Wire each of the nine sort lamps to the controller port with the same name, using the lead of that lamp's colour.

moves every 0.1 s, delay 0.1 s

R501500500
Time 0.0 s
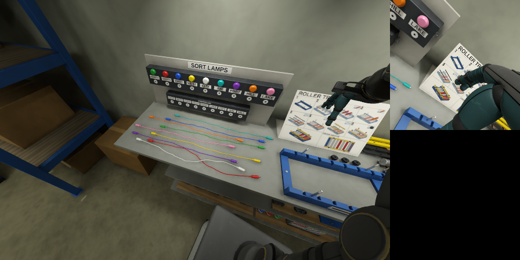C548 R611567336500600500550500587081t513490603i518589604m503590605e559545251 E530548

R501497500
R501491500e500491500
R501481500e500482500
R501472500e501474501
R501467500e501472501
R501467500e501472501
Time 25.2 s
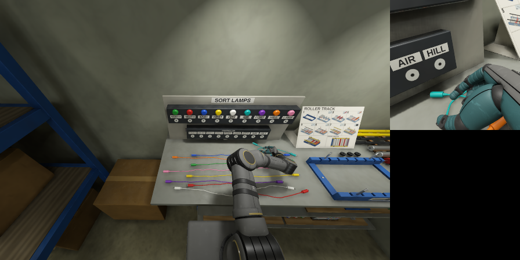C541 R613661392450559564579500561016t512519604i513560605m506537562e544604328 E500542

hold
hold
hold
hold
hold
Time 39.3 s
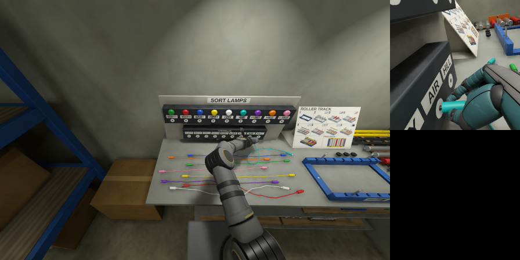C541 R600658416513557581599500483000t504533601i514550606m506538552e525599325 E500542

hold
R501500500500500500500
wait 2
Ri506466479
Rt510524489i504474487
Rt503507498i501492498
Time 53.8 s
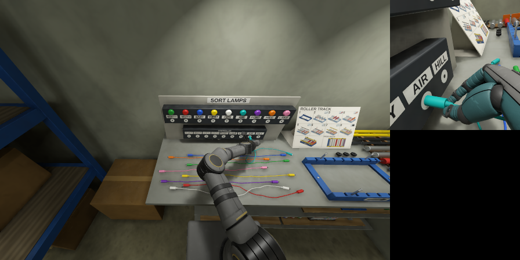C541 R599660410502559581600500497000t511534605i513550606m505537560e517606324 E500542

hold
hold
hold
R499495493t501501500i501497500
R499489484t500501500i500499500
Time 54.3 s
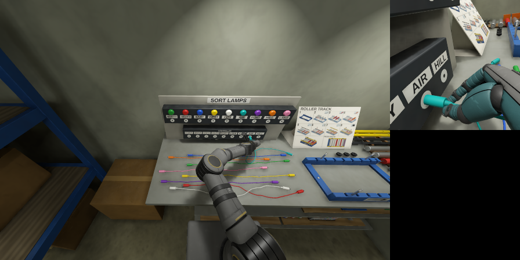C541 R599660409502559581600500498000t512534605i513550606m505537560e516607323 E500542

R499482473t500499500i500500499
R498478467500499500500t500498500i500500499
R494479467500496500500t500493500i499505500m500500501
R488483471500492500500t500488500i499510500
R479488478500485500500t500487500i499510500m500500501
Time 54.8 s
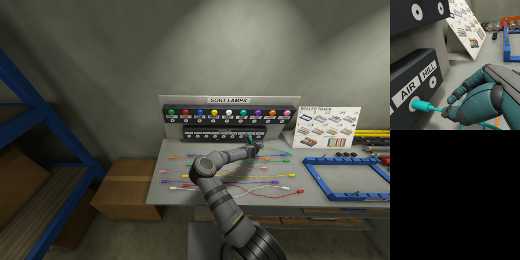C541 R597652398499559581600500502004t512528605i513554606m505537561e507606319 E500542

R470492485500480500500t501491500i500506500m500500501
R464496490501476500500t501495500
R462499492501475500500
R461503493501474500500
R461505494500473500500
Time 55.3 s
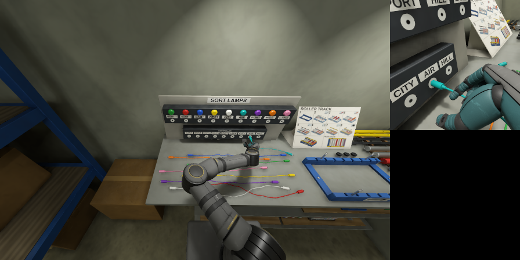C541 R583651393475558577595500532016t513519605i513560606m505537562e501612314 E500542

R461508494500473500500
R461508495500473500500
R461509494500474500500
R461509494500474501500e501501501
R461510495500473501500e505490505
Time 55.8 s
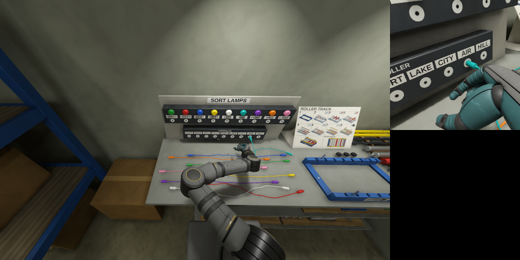C541 R568654391451559565580499561017t513519605i513560606m505537562e500615313 E500542

R461509495500473501500e508481508
R461509495500473500500e510474508
R460509495500473500500e512472508
R460509495500473500500e513475508
R460508496500473500500e513477507
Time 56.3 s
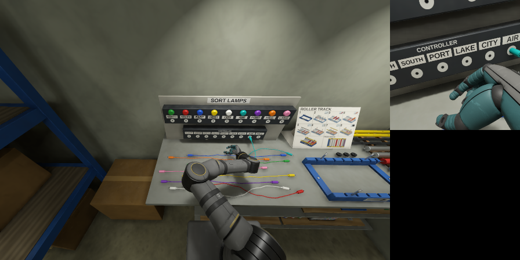C541 R551658388431559543553500585017t513519605i513560606m505537562e503608315 E500542

R461508496500474500500e515477507
R463508496500476500500e513484506
R470506497500480500500
R478504498500486500500
R488502499500492500500
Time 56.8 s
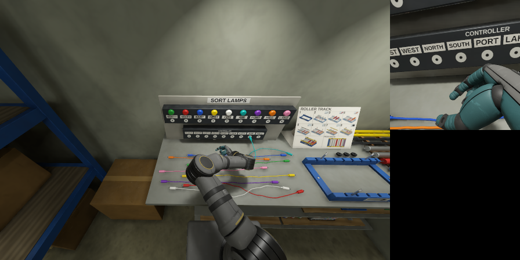C541 R536661385421559519522499597017t513519605i513560606m505537562e507601318 E500542

R494501499
hold
hold
hold
B500501500
B500509499
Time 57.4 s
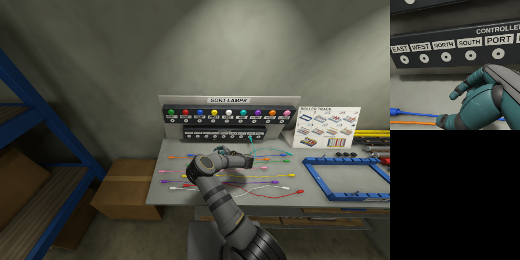C541 R534662385420559515518499598017t513519605i513560606m505537562e508601318 E500542

B500524497
B501540495
B501550494
B501552494
B501545495
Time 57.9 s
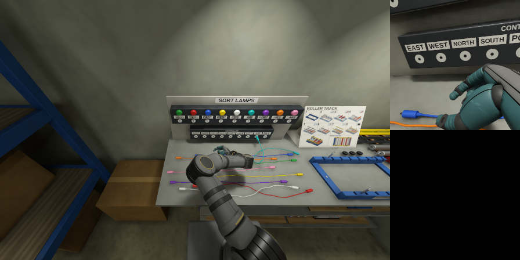C541 R534662385420559515518499598017t513519605i513560606m505537562e510601318 E500542

B500531497
B500513499
hold
hold
hold
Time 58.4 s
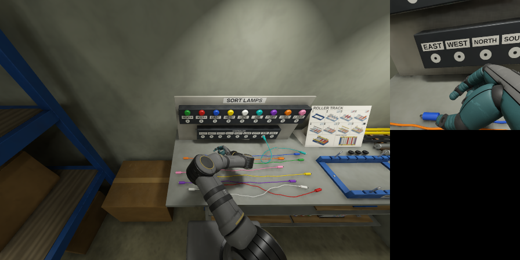C541 R534662385420559515518499598017t513519605i513560606m505537562e507601318 E500542

hold
hold
hold
R497508500
R494517500500499500500e502504502
R492522500499498500500e506502504
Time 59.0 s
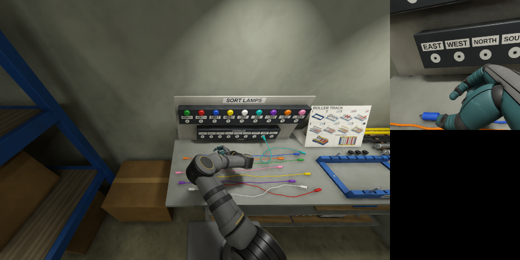C541 R533662385420559515518499598017t513519605i513560606m505537562e508601318 E500542

R493521500e507499504
R495514500e505500503
hold
hold
hold
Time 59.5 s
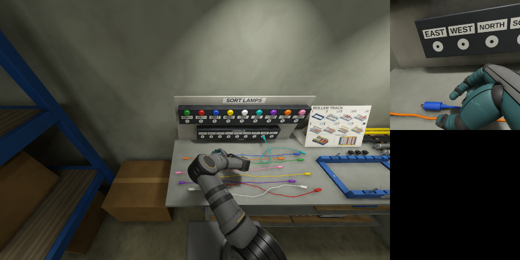C541 R531669385420559513516500599017t513519605i513560606m505537562e509602319 E500542

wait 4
R501499500
hold
hold
R494504506500496500500
R487508512500493500500
R479513518500489500500
R475516521500487500500
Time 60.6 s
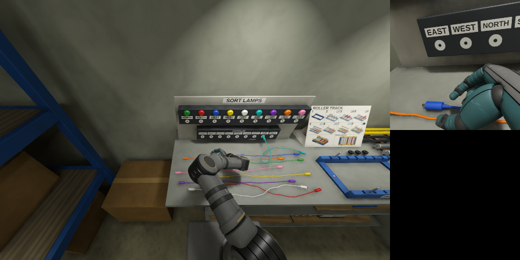C541 R528671387420559509511500599017t513519605i513560606m505537562e510604320 E500542

R477517519500488500500
R481517516501491501500
R488515509501494501500
R493512505
R497508501500499500500
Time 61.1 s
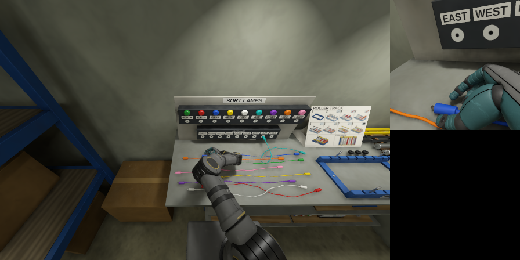C541 R520677393419558498498500600017t513519605i513560606m505537562e514610322 E500542

hold
hold
Rt498500500
Rt497499500
hold
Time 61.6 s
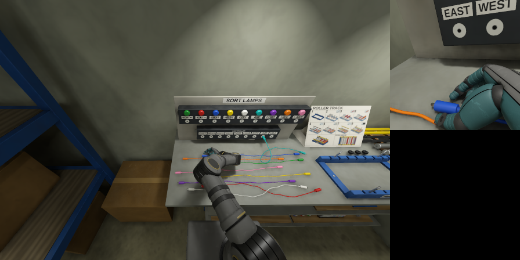C541 R520679393419558498497500600016t515519605i513560606m505537562e514610323 E500542

Rt496499500
hold
R500502500t495499500e506491502
Re518477506
Rt495499499e531466509
Rt494499499e539461508
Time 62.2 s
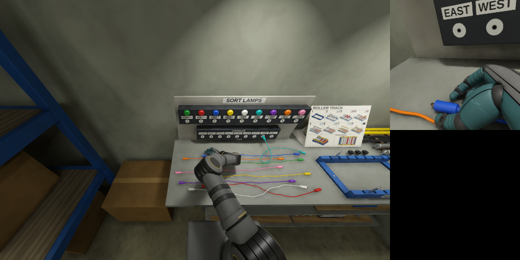C541 R520678393419558498497500600016t515519605i513560606m505537562e516608323 E500542

Re545462506
Rt493499500e548468504
Rt492499500e551472501
Ri499500499e552479499
Re553484497
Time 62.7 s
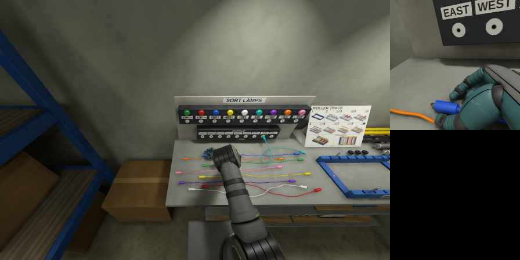C541 R520679393418558498498500600017t515519604i513560606m505537562e533594326 E500542

Rt491499500e554490495
Re554495493
Re554499490
Rt490499500i500500501e554506489
Re553511487
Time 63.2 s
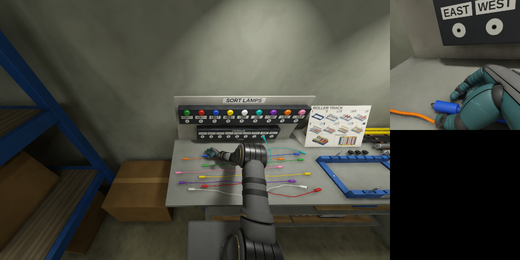C541 R520678393419558498498500600016t514519604i512559605m505537562e554590324 E500542

Re551515485
Rt490499499e548520484
Re545523482
R500502500t489498499e541527482
Rt493501500i500496500e536528482
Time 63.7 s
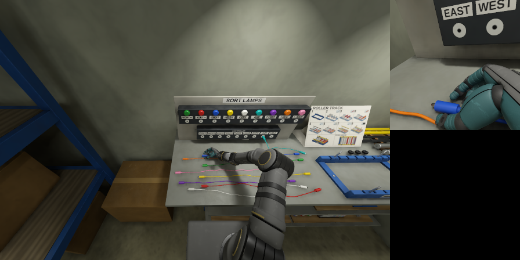C541 R520678393419558498497500600016t514520605i513560606m505537562e573595318 E500542

Rt497504500i500493500e526523486
Rt499505500i500493500
Rt499506500i501493500
Rt498506499i501493499
Rt498507499i501493499
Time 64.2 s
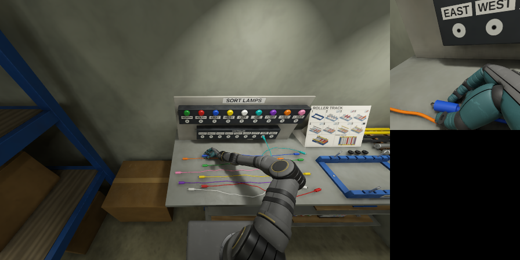C541 R520679393419558498497500600009t515522605i513551606m505537562e583602314 E500542

Rt497507500i500494500
Rt497504499i500497499
Rt498513496i502488496m500500499
Rt499521493i504481492m500500497
Rt499523492i504480491
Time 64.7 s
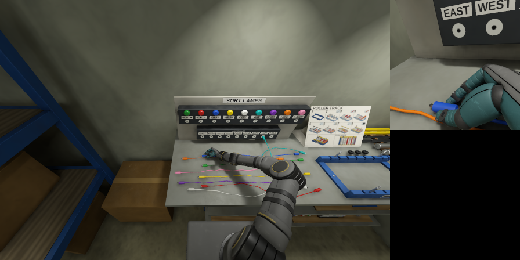C541 R520679393419558498497500600005t516524605i513547606m505537562e583602314 E500542

Ri504480492m500500497
Rm500500497
hold
Ri504480491m500500497
hold
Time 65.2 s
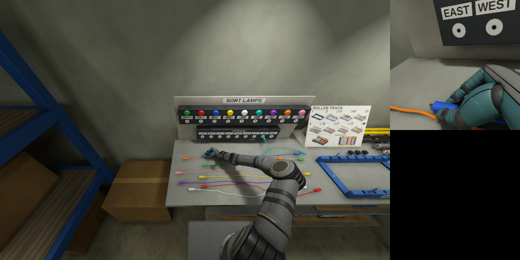C541 R520679393419558498497500600004t516525605i513546606m505537557e583603314 E500542

hold
Rm500500498
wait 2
R500500500m500501498
R499492500
R499481500
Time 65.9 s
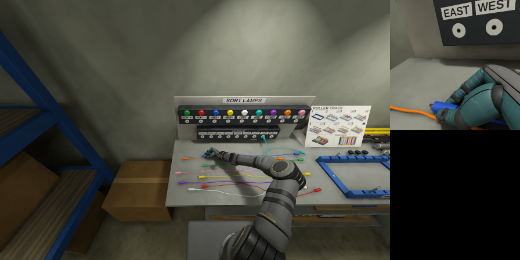C541 R520679393419558498497500600004t516525605i513546606m505537553e583602314 E500542

R499471500500503500500
R499467500500507500500t500517495i503485494
R498473499500512500500t499512497i502490497
R496481498499516500500
R496487498499518500500i500489496
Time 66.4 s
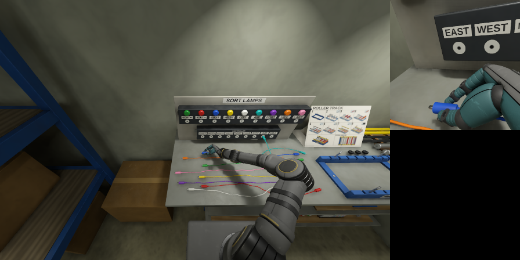C541 R519669394419559505506500600005t513526605i515548607m505538552e589601307 E500542

R499487500500521500500t502511497i501487495e527606456
R503486503501524500500e507596464
R504488504501526500500e491578475
R502490504501527500500t502513496e483561486
R500492503501527500500t502515496i502486495e481543495
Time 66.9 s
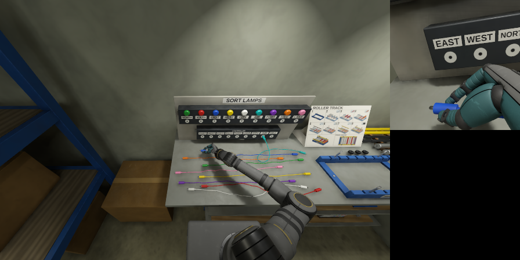C541 R518665394423559525531500595005t513525605i514547606m505538552e595631295 E500542

R498493502501527500500t502517495i502484494e483523506
R497493502501527500500t502519494i502482492e487506515
R497493502500527500500t502520493i503479491e488493523
R496493502500526500500i503478490e488485528
R496493501500526500500t503519494i501481492e485480532
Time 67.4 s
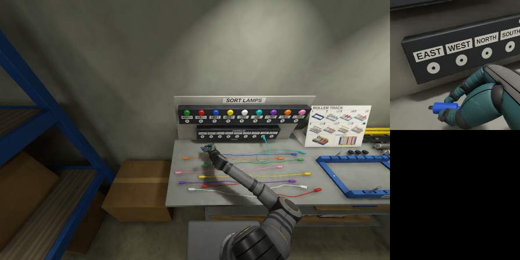C541 R518662396437559551563500578004t513526605i516547606m505538552e589641297 E500542

R495493501501526500500t504517494i502483493e482476535
R496493502501526500500e477473537
R495493502501526500500e472471538
R496494502500526499500t503519494i504481492e468470537
R495493502500526499500t502520493i504479491e465472534
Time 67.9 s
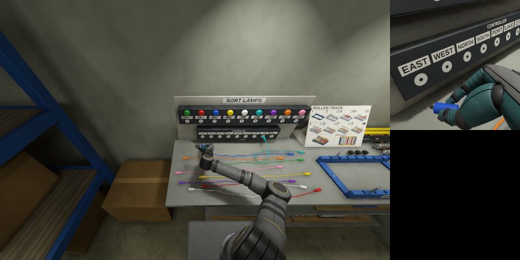C541 R517660397459559570586500551004t514526605i513547606m505538552e582632310 E500542

R496493503500526500500t502521493e461479530
R495493503500526500500t501517494i503483493e459485526
R496495506500524500500t501512497i502488496e459487522
R496496510500521500500t500511497e461490518
R497500517500517500500e463495514
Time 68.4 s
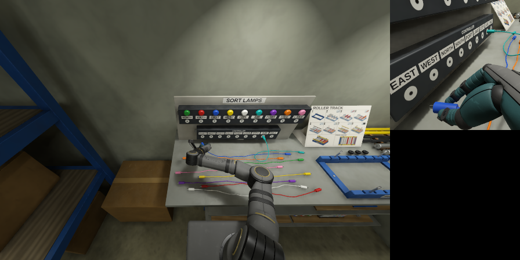C541 R516657399486559580598500518004t514526605i515548606m505538552e568623322 E500542

R498503524500512500500t501511497e467500510
R499506527500507500500
R500507526
R500505519500501500500t501513496i502486495
R500503511t501515496i503484494
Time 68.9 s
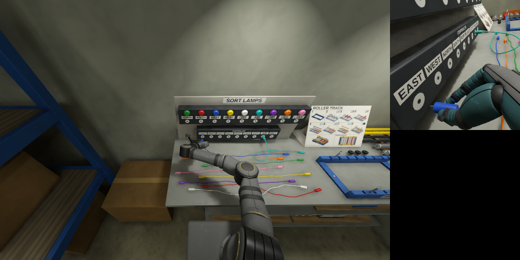C541 R516659408499559581600500501005t514526605i513548606m505538552e554623326 E500542

Rt501512497i502487495
Rt501511497i502488496
hold
hold
R501499500
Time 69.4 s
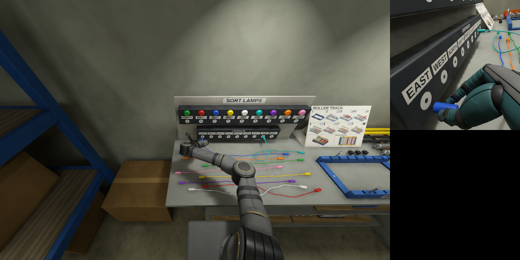C541 R516660410499559581600500501005t514526605i513548606m505538552e553623326 E500542

R502499501500501500500t501512496i503486495
R503498502502503500500t501513496
R504497503503504500500
R504497505503504500500
R503498506
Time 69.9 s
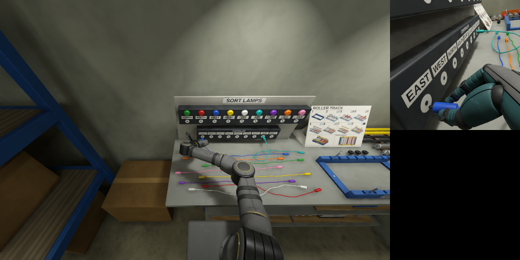C541 R516659411501557582600500499004t514526605i516548607m505538552e553623327 E500542

R501499506
R500499506500501500500
R499499506500502500500
R499499507500503500500t502513496i500485494
R498500508500503500500t504515496i501483493
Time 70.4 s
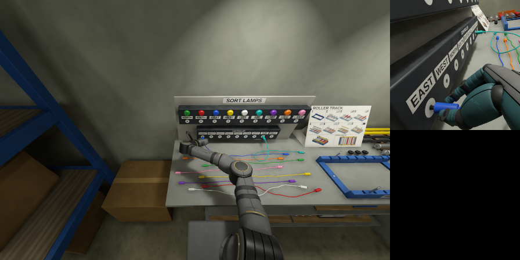C541 R517659413504556582600500495004t513526605i516548607m505538552e549623327 E500542

R498500507500503500500t505517495i502481492
R499500506t505519494i501479491
Rt500514494i499488494
Rt499498501i498504502m500499503
Rt500502501i499502501m500499510
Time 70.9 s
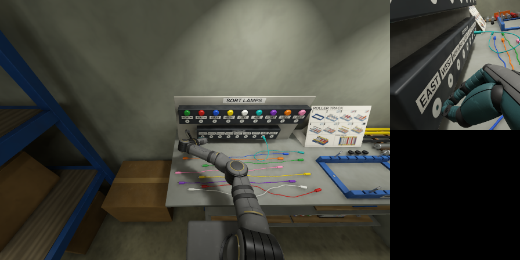C541 R516659415507556582600500492000t513533604i515539604m505538552e546622327 E500542

Rt501503501
Rt501505500
R501499497t500497500i499507500
R501498492t501490500i499512500
R501497483t501486500i499516500
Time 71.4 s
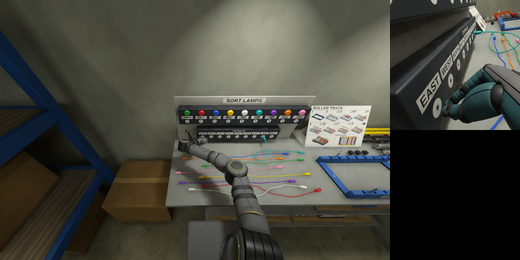C541 R516659415507556582600500492000t512533605i514544606m505537562e546622327 E500542

R501495472i499512500
R501493464
R501493461
R501493465
R501495473e514493498
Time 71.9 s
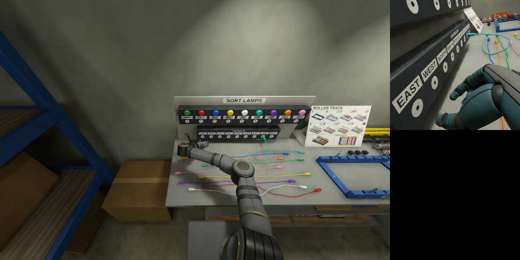C541 R516657403507556582600500492016t513520605i513559605m505537562e555622326 E500542

R501497482e509492499
hold
R501499496
hold
hold
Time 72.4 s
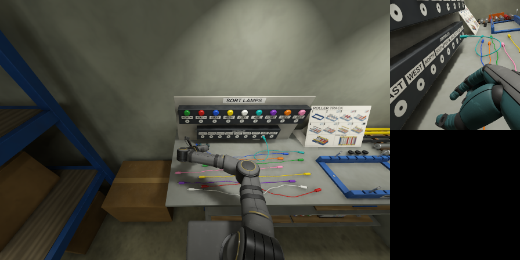C541 R516656397507556582600500492016t513519605i513560605m505537562e557620326 E500542

R499503502500497500500
R498507504500493500500
R496513507499486500500
R494518509498481500500
R492521511498478500500
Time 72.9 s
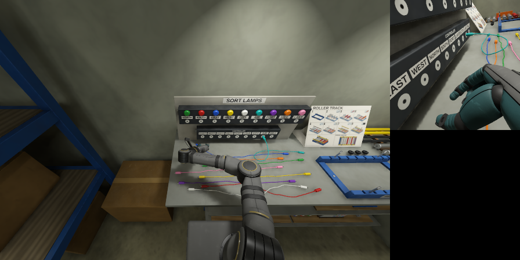C541 R515659399500557582600499501016t513519605i513560605m505537562e558620326 E500542

R492522512498477500500
R491522511499477500500
R492520511499478500500
R494516508499482501500
R496511506499487501500
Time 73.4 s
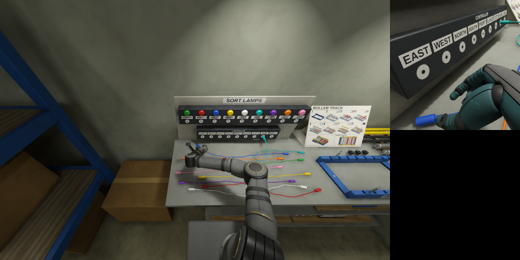C541 R511667403475558577595499531017t513519605i513560605m505537562e565620324 E500542

R498506503499492500500
hold
hold
hold
hold
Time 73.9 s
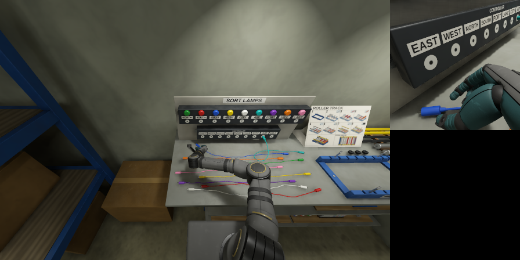C541 R510669404468559574592500540017t513519605i513560605m505537562e567620323 E500542

R501501506500495501500e506502497
R502503512500488501500e511501495
R503505519500482501500
R503506522500478500500
R503507524501477500500
R502510523501478500500
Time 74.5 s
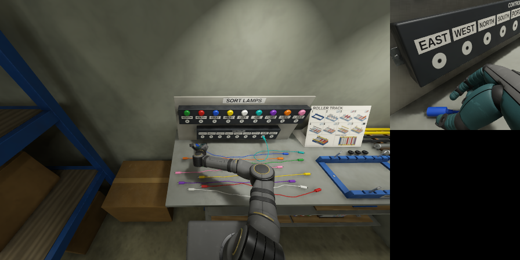C541 R510671410454559567583500556017t513519605i513560605m505537562e572619321 E500542

R500515518500484500500
R497519513
R496518508
R497515504
R499509502
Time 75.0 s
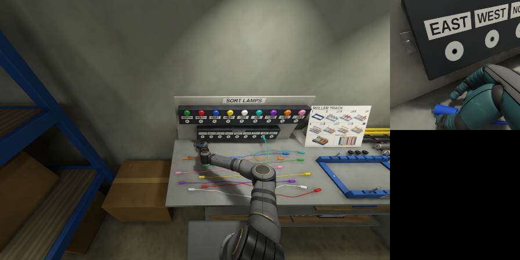C541 R509677415444559558572500570017t513519605i513560605m505537562e571621321 E500542

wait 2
Rt499500499
R500501500
hold
Rt499505500i500495500
Rt499504500
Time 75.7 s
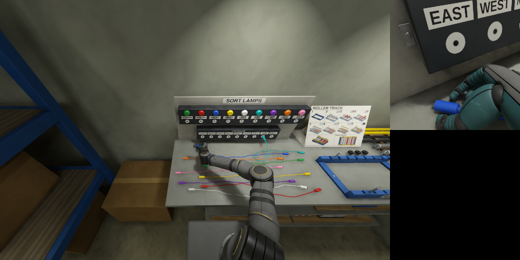C541 R508679416444559558572500570016t513519604i513559605m505537562e570622321 E500542

Rt499504500i500495500
Rt499504500i500494500
Ri500494500
Rt499504500i500494500
Rt499504500i500493500
